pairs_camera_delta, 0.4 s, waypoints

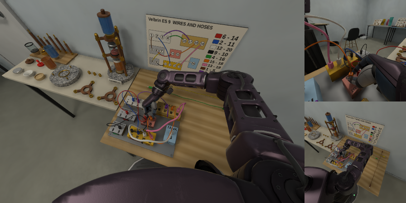R -7 76 553, 13 94 31, -98 17 -11, 1, tips 15 29 104, 15 49 105, 6 38 53, -9 36 47, -18 35 43. Base. Head -5 57. Camera 579, 0 -54 -84

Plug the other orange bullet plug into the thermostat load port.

position x=+0 y=+3 z=+4 grip=-1 thumb thumb_x=+1 thumb_y=+15 thumb_z=-5 index index_x=+1 index_y=-14 index_z=-6 middle middle_x=+0 middle_y=+0 middle_z=+0 ring ring_x=+0 ring_y=-1 ring_z=+0 little little_x=+0 little_y=+0 little_z=+0 | base forward=+0 left=+0 turn_left=+0.0 | head pan=-0.1 tilt=+0.0
